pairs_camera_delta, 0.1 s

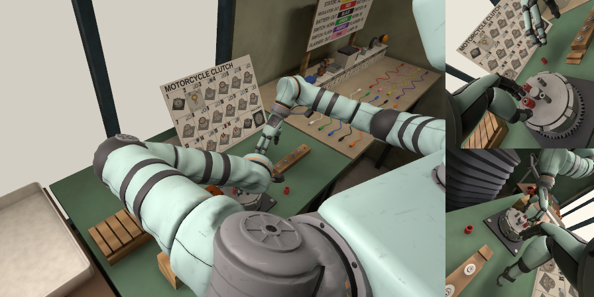R 147 2 924, -6 76 65, -65 46 -60, 81, tips 13 -10 104, 20 88 105, 5 87 106. L 35 113 826, -5 71 71, 40 66 -63, 28, tips 13 -19 104, 20 -59 106, 6 -59 105. Base. Camera 709, 6 -76 -65

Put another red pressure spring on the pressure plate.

R: position x=-1 y=+0 z=+0 rotation rx=+0.0 ry=+0.2 rz=+0.2 thumb thumb_x=+0 thumb_y=+0 thumb_z=+0 index index_x=+0 index_y=-1 index_z=+0 middle middle_x=+0 middle_y=+1 middle_z=+0 | L: position x=+0 y=-1 z=-1 grip=+1 thumb thumb_x=+0 thumb_y=+1 thumb_z=+0 index index_x=+0 index_y=+0 index_z=+0 middle middle_x=+0 middle_y=+0 middle_z=+0 | base forward=+0 left=+0 turn_left=+0.0
